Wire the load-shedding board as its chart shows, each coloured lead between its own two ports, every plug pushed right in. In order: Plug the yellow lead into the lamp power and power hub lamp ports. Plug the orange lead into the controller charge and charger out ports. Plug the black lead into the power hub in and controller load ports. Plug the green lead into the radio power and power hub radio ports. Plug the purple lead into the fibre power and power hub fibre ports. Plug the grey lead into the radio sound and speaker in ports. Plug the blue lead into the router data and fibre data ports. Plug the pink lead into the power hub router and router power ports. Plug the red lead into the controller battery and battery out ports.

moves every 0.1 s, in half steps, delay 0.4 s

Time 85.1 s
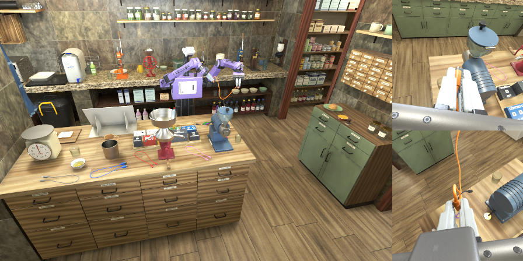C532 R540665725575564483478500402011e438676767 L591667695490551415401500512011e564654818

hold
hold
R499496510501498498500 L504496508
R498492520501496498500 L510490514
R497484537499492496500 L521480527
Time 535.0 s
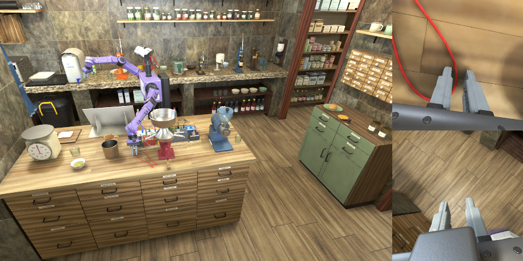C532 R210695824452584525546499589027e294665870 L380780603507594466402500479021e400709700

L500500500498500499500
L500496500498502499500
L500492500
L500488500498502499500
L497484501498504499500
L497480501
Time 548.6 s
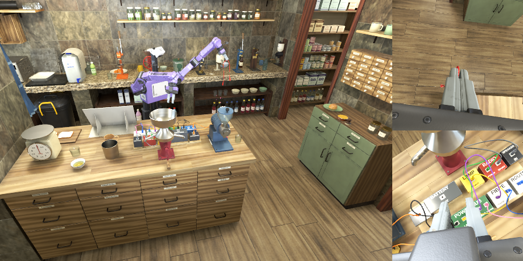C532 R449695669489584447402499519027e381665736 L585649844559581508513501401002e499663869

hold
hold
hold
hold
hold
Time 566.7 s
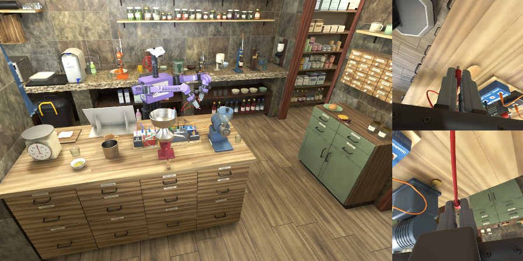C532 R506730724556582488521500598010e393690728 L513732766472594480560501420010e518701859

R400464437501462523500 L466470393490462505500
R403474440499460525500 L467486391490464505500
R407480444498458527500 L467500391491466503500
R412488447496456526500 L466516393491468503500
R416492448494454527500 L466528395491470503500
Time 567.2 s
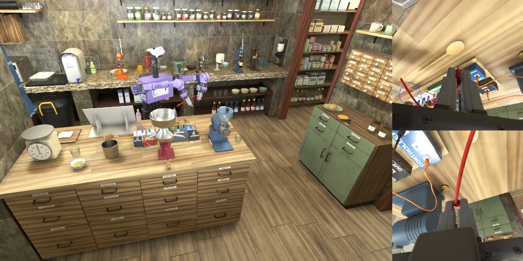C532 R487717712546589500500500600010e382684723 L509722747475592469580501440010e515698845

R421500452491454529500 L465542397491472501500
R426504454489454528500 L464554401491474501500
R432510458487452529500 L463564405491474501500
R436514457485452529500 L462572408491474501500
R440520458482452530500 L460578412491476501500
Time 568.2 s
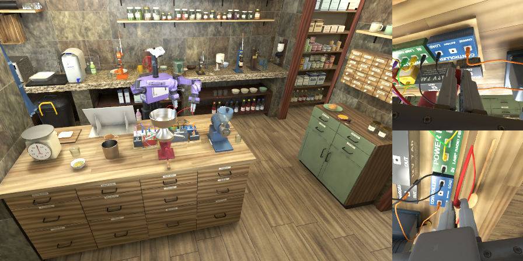C532 R456716692507600505440500580010e378678725 L494736706488587451597501477010e503705816

R487534462484458510500 L479562466496494499500
R492534464487462507500 L486552477
R496528472492470504500 L492538485
R500520479495478503500 L497526491
R502512488497486501500 L497514497500502500500
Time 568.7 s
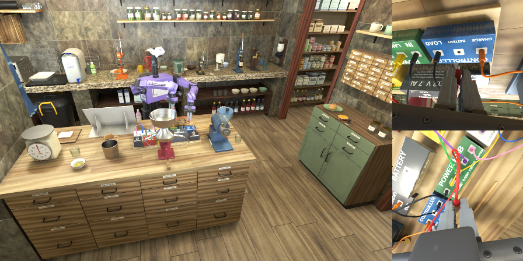C532 R449723684493599491417500556010e377677725 L487752694493584446599501488010e495713807

hold
hold
hold
hold
L502502501
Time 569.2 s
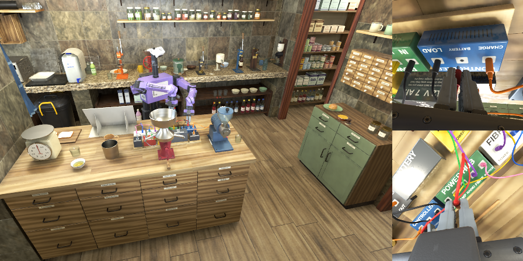C532 R448727679493599485409499540010e376679724 L486759691494584446599500489010e491716805

L504504499
L506506500
L506508500
L506510502
L504510501
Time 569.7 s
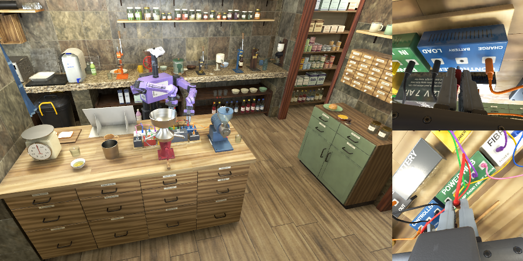C532 R448728679493599485408500540010e376679723 L486759691493584446599500488010e491716805

L502510501
L500512500
L499514502
L499514502
L500516500
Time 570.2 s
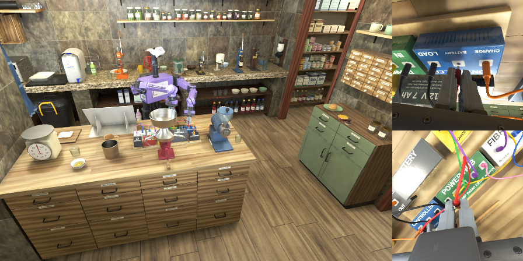C532 R448728679493599485408500540010e376679723 L487761691493584446599500488010e491717805

L500518500
L500520500
L500524500
L500526500
L500530500
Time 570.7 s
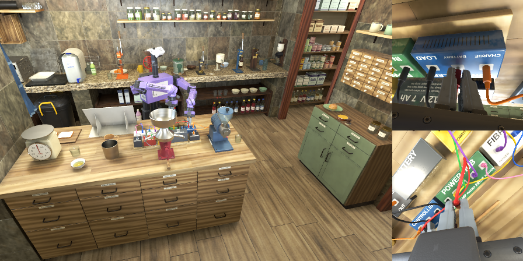C532 R448727679493599485408500540010e376679723 L487763691493583445599500488010e491719805

L500528500
L500532500
L501502498502500501500
hold
L501500498504500499500
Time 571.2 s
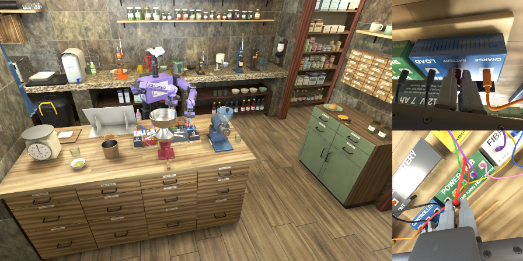C532 R448727680493599485408500540010e376679723 L487764691494583444599500488010e491720805

hold
hold
hold
L500502500502500501516
hold
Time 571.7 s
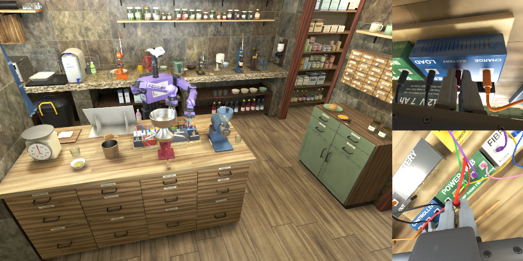C532 R448728679493599485408499540010e376679723 L487764691493583445599500488011e492720805

hold
hold
R500500500500498500500 L499498502
R501500496497492501500 L500494506
R501500490493486502500 L501490509
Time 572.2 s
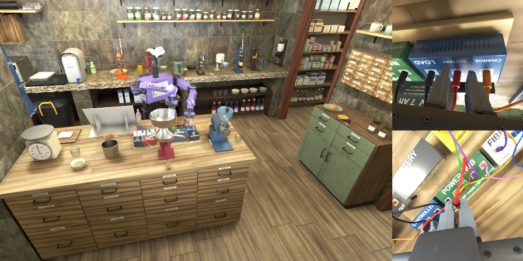C532 R448728679493599485408500540010e376679723 L487765691493584446599500488027e491719805

R502500486491480503500 L503488511
R503500484489478503500 L502486513
R505500478489476503500 L503480518
R506500473487474502500 L504474522
R508502469486470504500 L502470526
R509502465484466503500 L505464531
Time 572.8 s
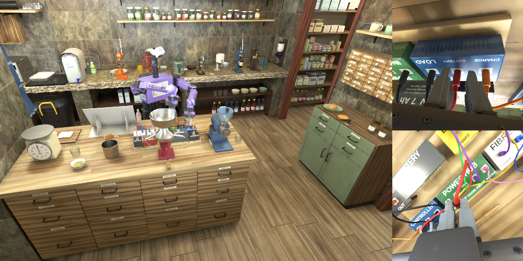C532 R448728678493598482406500534010e376679723 L487763692494584446599500488027e492719806

R514502454479458502500 L512442548502500501500
R520504441473448500500 L522418563504498501500
R526506437470440497500 L536402572506496500500
R530508438468436494500 L546400569509496499500
R533510441469434492500 L550408560511494499500
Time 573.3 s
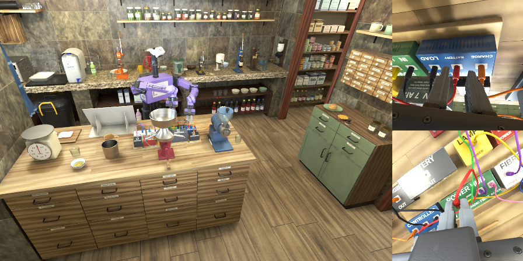C532 R450728673495596474402500518010e376679723 L488759696494584446599500488027e497717810

R535512448469432490500 L548420548513494500500
R538514458469430486500 L539438537513494500500
R541518471472432483500 L527454527511494499500
R538536485476442484500 L516472516
R535554496483456486500
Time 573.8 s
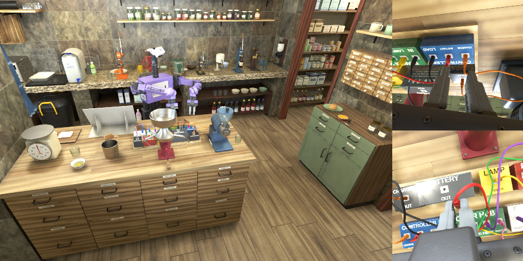C532 R455729660512589455403500475010e372682720 L495740709496586448600500491027e505707820

R527562500490474491500 L503496503502500501500
R518560502
R509548499
R504536499
hold
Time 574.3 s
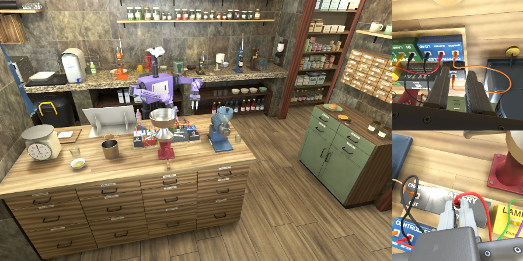C532 R462735655540578451423500437010e364689715 L500731715497589454600500494027e506701822

R500510500
hold
hold
hold
hold
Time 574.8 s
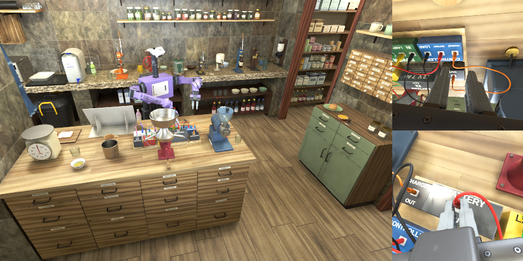C532 R465744654544576452426500432010e364694714 L501731715497589454600500494027e506701822

R499502502
R497504501
R497508503
R495508503
R497510503
R497510501
R500510500
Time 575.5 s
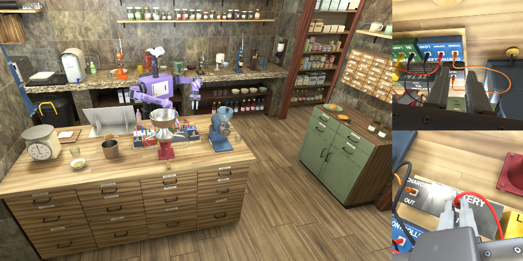C532 R465745654544576452426500432010e364694714 L501731715497589454600500494027e506701822

R500512500
R500514500
R500514500
R499516502
R500518500
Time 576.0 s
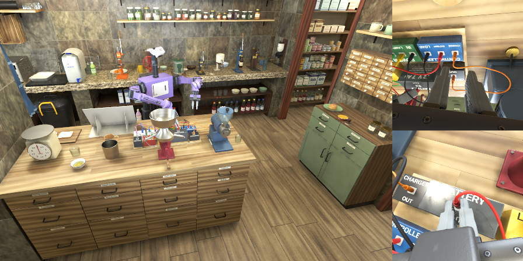C532 R464747655544576452426500433010e363695713 L501731715497589454600500494027e506701822

R500522500
R500524500
R500528500
R500532500
R500532500
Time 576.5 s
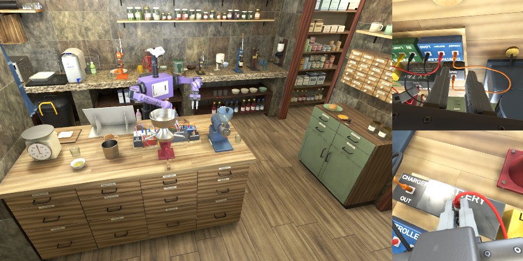C532 R464749655545575451426500433010e363696713 L500731715497589454600500494027e506701822

R500534500
R501504496500500500500
R501502498503500503500
R501502498
hold
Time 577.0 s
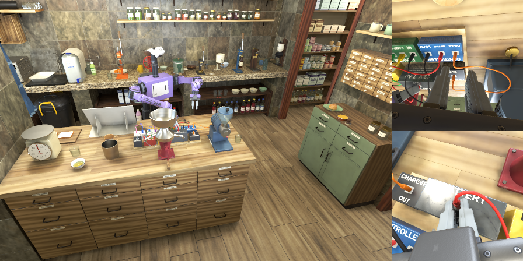C532 R464750655545574450426500433010e363696713 L500731715497589454600500494027e506701822

hold
hold
R500502500502500501517
hold
hold
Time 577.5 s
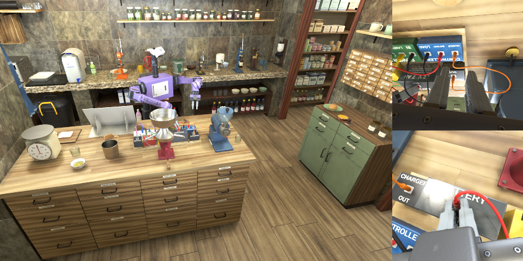C532 R464751655545575451426500432010e363696713 L501731715497589454600500494027e506701822

R501500503
hold
R499496504
R494490506
R491486508499500502500
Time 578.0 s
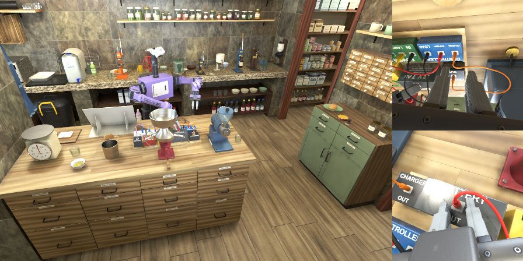C532 R464751654545575451426500432027e363696713 L501731715497589454600500494027e506701822

R489484509
R481470519
R470448535
R459420552
R448400566
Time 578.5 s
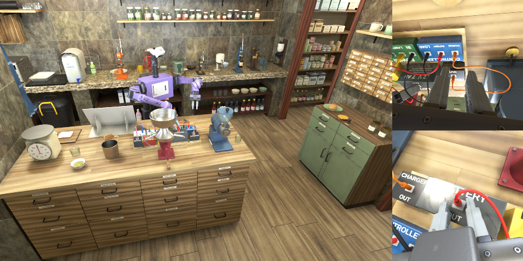C532 R464750655545575451426500432027e362695713 L501731715497589454600500494027e506701822

R446386579502500501500
R448382586502502501500
R452382594504504501500
R455386597503506503540
R456392600503506503540
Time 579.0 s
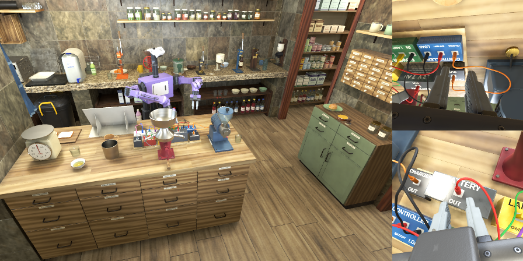C532 R458739663544575451426500432027e353688714 L501731715497589454600500494027e506701822

R459402596503508503531
R462418589503508503500e473464527
R467434578503508503500
R476456557
hold
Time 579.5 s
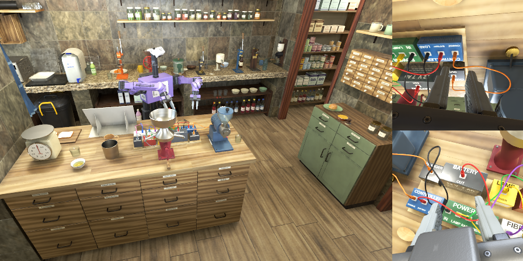C532 R449717679543576451425500434054e341677720 L501731715497589454600500494027e506701822

hold
hold
hold
hold
hold
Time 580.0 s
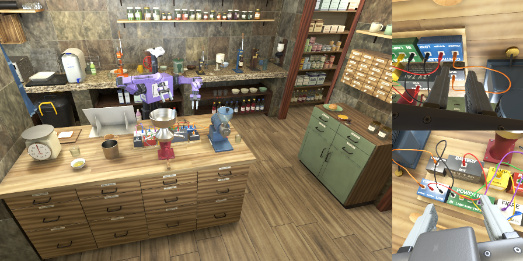C532 R442702696540577450422500438070e337672724 L501731715497589454600500494027e506701822

hold
hold
hold
hold
hold
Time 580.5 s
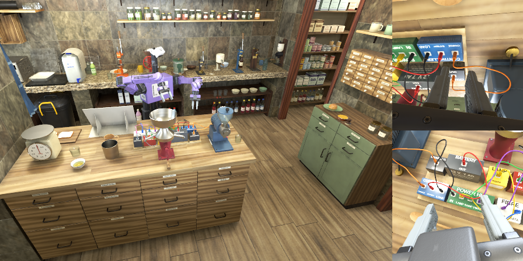C532 R442702696540577450422500438070e337671725 L501731715497589454600500494027e506701822

hold
hold
hold
hold
hold
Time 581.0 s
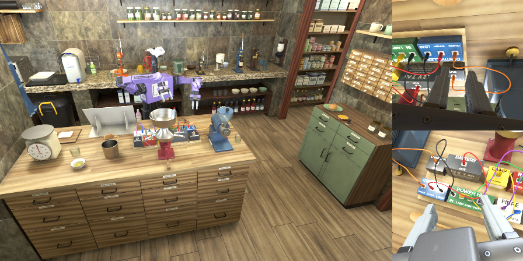C532 R442702696540577450422500438070e337671725 L501731715497589454600500494027e506701822

done
